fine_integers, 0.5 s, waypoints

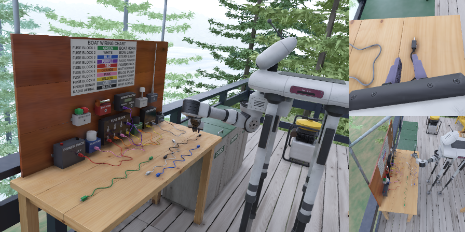R 640 -226 62, 18 -68 -71, -97 -26 -1, 26. Base. Camera -52 1485 732, 44 -85 -30, -87 -49 11
63974,-22581,6150,20163,-15566,8299,2579,0,0,0

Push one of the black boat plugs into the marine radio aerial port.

63581,-23858,5930,19567,-16063,8051,2579,8,28,1
